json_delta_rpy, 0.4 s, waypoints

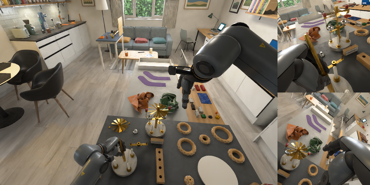R 538 -93 485, 0 0 -100, 100 0 0, 96, tips 17 -13 122, 29 106 123, 6 107 125, -18 107 121. L 440 157 142, 6 -42 -91, -100 0 -6, 6, tips 16 -35 123, 24 -58 124, 6 -57 125, -14 -43 56. Base. Camera 135 13 792, 78 14 -62, 17 -98 0

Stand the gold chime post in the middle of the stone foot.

{"right": {"position": {"x": 0.3, "y": 1.7, "z": -0.1}}, "left": {"position": {"x": 1.2, "y": 0.4, "z": -7.1}, "rotation": {"roll": 1.8, "pitch": -1.7, "yaw": 0.0}, "grip": 0.00, "thumb": {"thumb_x": 5.2, "thumb_y": -32.5, "thumb_z": -15.8}, "index": {"index_x": -1.0, "index_y": 17.7, "index_z": -8.0}, "middle": {"middle_x": 0.0, "middle_y": 19.0, "middle_z": -11.0}, "ring": {"ring_x": 0.2, "ring_y": -0.1, "ring_z": 0.0}}}
